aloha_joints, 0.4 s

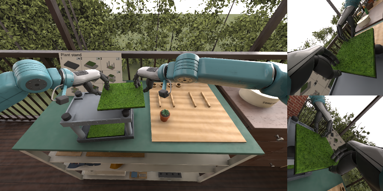R joints 97 34 -92 109 56 -39 42, 518 12 248, 23 26 -94, 60 72 34, 22, tips 11 27 125, 24 64 125, 6 64 125. L joints 65 62 -54 122 67 -49 17, 503 178 246, 27 -22 -94, -72 61 -34, 21, tips 12 -27 124, 24 -62 125, 6 -64 125. Torso joints 337. Base. Head 0 44. Camera 140 1 557, 72 0 -69, 0 -100 0
[1.135, 1.085, -0.934, 2.122, 1.168, -0.857, 0.305, 0.22, 0.012, -0.027, 0.124, 0.024, -0.062, 0.125, 0.006, -0.064, 0.125, 1.701, 0.594, -1.607, 1.905, 0.977, -0.687, 0.741, 0.23, 0.011, 0.027, 0.125, 0.024, 0.064, 0.125, 0.006, 0.064, 0.125, 0.337, 0.000, 0.000, 0.000, 0.000, 0.761]

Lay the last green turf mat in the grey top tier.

[1.137, 1.078, -0.934, 2.126, 1.159, -0.863, 0.318, 0.06, 0.016, -0.033, 0.123, 0.024, -0.062, 0.125, 0.006, -0.064, 0.125, 1.699, 0.596, -1.606, 1.908, 0.975, -0.683, 0.745, 0.07, 0.015, 0.033, 0.124, 0.024, 0.064, 0.125, 0.006, 0.064, 0.125, 0.337, -0.010, 0.086, 0.001, 0.000, 0.761]
